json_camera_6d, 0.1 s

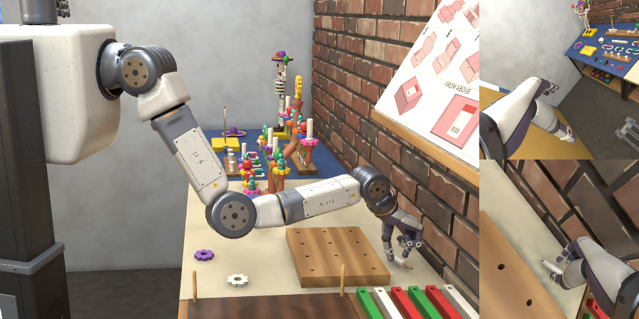R 383 228 1274, 2 97 24, 92 -11 38, 14, tips 15 26 125, 15 68 125, 6 43 74, -10 40 66, -21 39 59. L -565 -448 1621, 1 96 28, -27 27 -93, 96, tips 15 12 123, 21 -106 124, 4 -106 125, -13 -107 122, -28 -104 102. Base. Camera 601, -1 -96 -28
{"right": {"position": [0.383, 0.228, 1.274], "rotation": [-0.392, -0.210, 0.896, 0.920, -0.113, 0.376], "gripper": 0.014, "thumb": [0.015, 0.026, 0.125], "index": [0.015, 0.068, 0.125], "middle": [0.006, 0.043, 0.074], "ring": [-0.010, 0.040, 0.066], "little": [-0.021, 0.039, 0.059]}, "left": {"position": [-0.565, -0.448, 1.621], "rotation": [0.964, 0.066, -0.259, -0.267, 0.270, -0.925], "gripper": 0.096, "thumb": [0.015, 0.012, 0.123], "index": [0.021, -0.106, 0.124], "middle": [0.004, -0.106, 0.125], "ring": [-0.013, -0.107, 0.122], "little": [-0.028, -0.104, 0.102]}, "base": [0.000, 0.000, 0.000]}

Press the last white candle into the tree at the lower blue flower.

{"right": {"position": [0.383, 0.237, 1.277], "rotation": [-0.399, -0.209, 0.893, 0.917, -0.115, 0.383], "gripper": 0.014, "thumb": [0.015, 0.026, 0.125], "index": [0.016, 0.067, 0.125], "middle": [0.006, 0.044, 0.074], "ring": [-0.010, 0.040, 0.066], "little": [-0.021, 0.039, 0.059]}, "left": {"position": [-0.565, -0.448, 1.621], "rotation": [0.964, 0.066, -0.259, -0.267, 0.270, -0.925], "gripper": 0.096, "thumb": [0.015, 0.012, 0.123], "index": [0.021, -0.106, 0.124], "middle": [0.004, -0.106, 0.125], "ring": [-0.013, -0.107, 0.122], "little": [-0.028, -0.104, 0.102]}, "base": [0.000, 0.000, 0.000]}
